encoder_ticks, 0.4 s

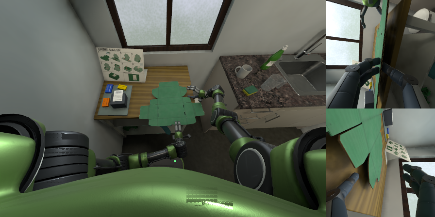R joints 17 37 34 38 -73 -100, 689 -203 70, 33 91 -24, 9 22 97, 98, tips 0 -58 146, 12 57 147, -12 57 147. L joints -72 -7 96 -35 -78 80, 388 -92 76, 97 4 -24, -24 -7 -97, 0, tips 0 7 144, 12 -7 146, -12 -7 146. Torso joints 677. Base. Camera 98 1 864, 47 2 -88, 4 -100 0
2246,2466,2435,2482,1214,914,98,0,-58,146,12,57,147,-12,57,147,1234,1970,3138,1653,1166,2962,0,0,7,144,12,-7,146,-12,-7,146,677,0,0,2048

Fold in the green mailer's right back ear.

2170,2436,2487,2483,1242,990,99,0,-58,146,12,57,146,-12,57,146,1234,1967,3151,1652,1161,2958,0,0,-14,131,12,10,137,-12,10,137,677,0,0,2048
